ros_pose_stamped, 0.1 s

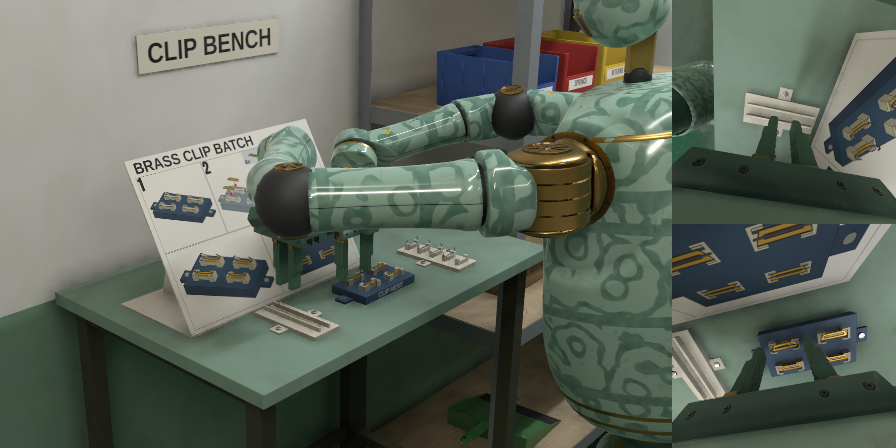R 551 71 43, 0 0 -100, 1 -100 0, 52. L 532 252 84, 1 0 -100, 100 1 1, 18. Base. Camera -452 1203 661, 64 -69 -33, -73 -68 0
right_pose: {position: {x: 0.5508, y: 0.0708, z: 0.0430}, orientation: {x: -1.000, y: -0.005, z: -0.002, w: 0.001}}
right_gripper: {position: 0.0524}
left_pose: {position: {x: 0.5319, y: 0.2519, z: 0.0835}, orientation: {x: 0.704, y: 0.710, z: 0.004, w: 0.003}}
left_gripper: {position: 0.0180}
base: {forward: 0.0000, left: 0.0000, turn_left: 0.000}

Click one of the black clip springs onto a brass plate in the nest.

right_pose: {position: {x: 0.5515, y: 0.0707, z: 0.0437}, orientation: {x: -1.000, y: -0.005, z: -0.001, w: 0.002}}
left_pose: {position: {x: 0.5320, y: 0.2517, z: 0.0834}, orientation: {x: 0.704, y: 0.710, z: 0.004, w: 0.003}}
